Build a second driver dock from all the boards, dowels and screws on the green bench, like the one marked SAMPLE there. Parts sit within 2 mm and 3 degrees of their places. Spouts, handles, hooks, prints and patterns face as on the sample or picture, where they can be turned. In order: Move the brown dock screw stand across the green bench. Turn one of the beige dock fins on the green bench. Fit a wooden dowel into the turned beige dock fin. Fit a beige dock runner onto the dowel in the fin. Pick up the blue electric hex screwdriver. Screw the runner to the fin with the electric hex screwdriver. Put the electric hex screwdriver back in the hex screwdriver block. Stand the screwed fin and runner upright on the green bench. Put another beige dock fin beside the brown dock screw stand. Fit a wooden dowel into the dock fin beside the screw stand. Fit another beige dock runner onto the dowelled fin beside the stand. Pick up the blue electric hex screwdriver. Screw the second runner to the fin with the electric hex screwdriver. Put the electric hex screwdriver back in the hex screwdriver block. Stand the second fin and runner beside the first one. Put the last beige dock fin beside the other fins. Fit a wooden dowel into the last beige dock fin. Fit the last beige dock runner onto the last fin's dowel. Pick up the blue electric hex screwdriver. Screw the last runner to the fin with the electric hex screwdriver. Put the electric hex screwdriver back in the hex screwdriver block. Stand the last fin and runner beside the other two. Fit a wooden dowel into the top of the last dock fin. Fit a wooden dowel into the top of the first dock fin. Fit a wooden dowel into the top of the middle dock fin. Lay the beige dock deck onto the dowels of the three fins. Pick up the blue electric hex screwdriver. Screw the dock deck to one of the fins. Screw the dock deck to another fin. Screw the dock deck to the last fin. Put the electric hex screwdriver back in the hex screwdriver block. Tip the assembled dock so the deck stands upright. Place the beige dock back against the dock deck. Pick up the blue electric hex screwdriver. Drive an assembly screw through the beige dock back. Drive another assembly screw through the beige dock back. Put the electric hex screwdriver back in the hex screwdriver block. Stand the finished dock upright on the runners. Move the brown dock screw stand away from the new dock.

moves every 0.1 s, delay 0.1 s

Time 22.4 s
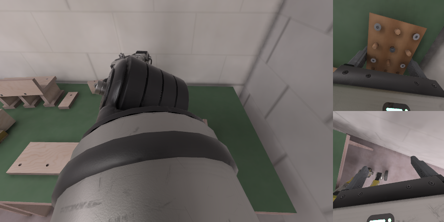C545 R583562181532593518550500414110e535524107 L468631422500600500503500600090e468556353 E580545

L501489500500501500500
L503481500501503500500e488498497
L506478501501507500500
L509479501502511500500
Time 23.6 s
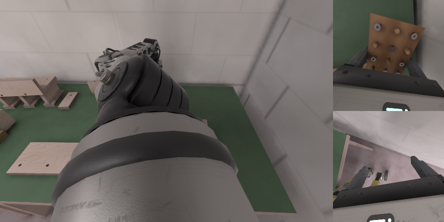C545 R583563181532593518550500414110e535524107 L483615422502600509558492581090e458552350 E580545

L517489498503519501500
L518488498503519501500
L518488497503519501500
L518488497503520501500e499499500
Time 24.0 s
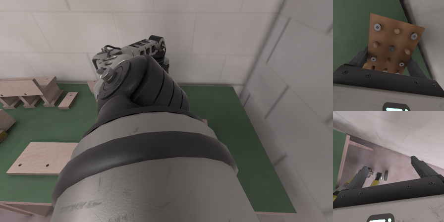C545 R583563181532593518550500414110e535524107 L491611421503599512579490561090e457550350 E580545

L518489497503519501500
L517490496502519501500
L518489496503519501500
L518490495503519501500
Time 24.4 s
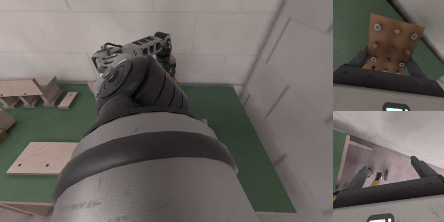C545 R583562181532593518550500414110e535524107 L498607420505599515593490535090e457549350 E580545

L518490495503519502500e502498502
L517490495503519502500e502498502
L518490495503519502500e502497502
L518490494503519502500e503499502
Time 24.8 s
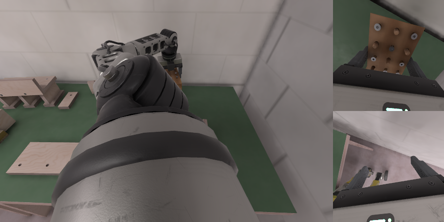C545 R583562181532593518550500414110e535524107 L506604418507598517599492507090e458547351 E580545

L518490493502520502500
L518491493502520502500
L518491493503519502500
L518491492503519502500
